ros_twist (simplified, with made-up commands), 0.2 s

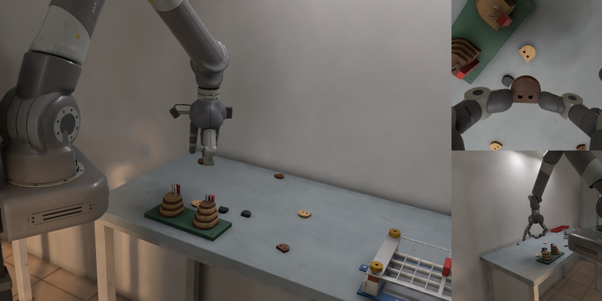R 524 148 141, 0 0 -100, 42 91 0, 27, tips 0 -28 158, 30 95 176, 0 23 161, -30 96 175. Base. Camera -145 -922 638, 53 77 -35, 83 -55 5

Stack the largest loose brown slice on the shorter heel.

twist: {linear: {x: -0.190, y: -0.010, z: -0.034}, angular: {x: 0.00, y: 0.00, z: 1.99}}
gripper: {position: 0.013}
thumb: {thumb_x: 0.000, thumb_y: 0.000, thumb_z: 0.000}
index: {index_x: 0.000, index_y: 0.000, index_z: 0.000}
middle: {middle_x: 0.000, middle_y: 0.000, middle_z: 0.000}
ring: {ring_x: 0.000, ring_y: 0.000, ring_z: 0.000}
cmd_vel: {linear: {x: 0.000, y: 0.000}, angular: {z: 0.00}}
